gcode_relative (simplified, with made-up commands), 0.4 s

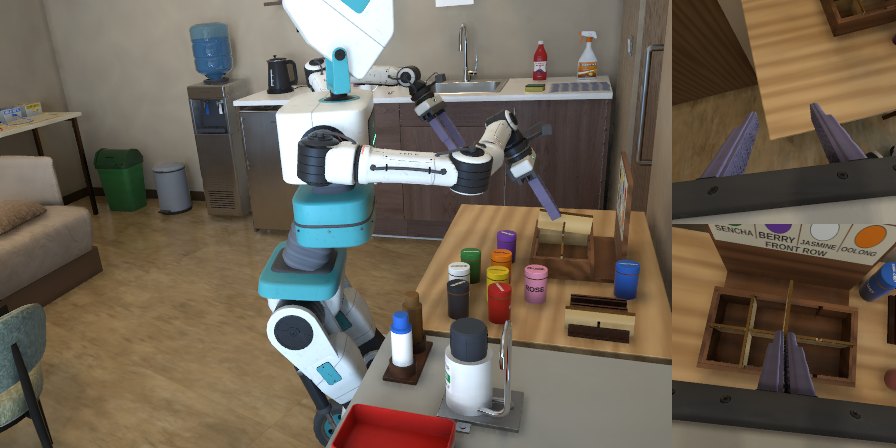R 586 10 918, 50 -12 -86, -23 -97 0, 3. L 371 395 1010, 54 -20 -82, -34 -94 0, 70. Base. Camera 262 -1450 1459, -14 93 -35, 99 12 -8

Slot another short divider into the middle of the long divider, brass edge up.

T1 G91 G1 X-0.6 Y0.1 Z-17.6 A-0.2 B0.5 C0.0 S0.0
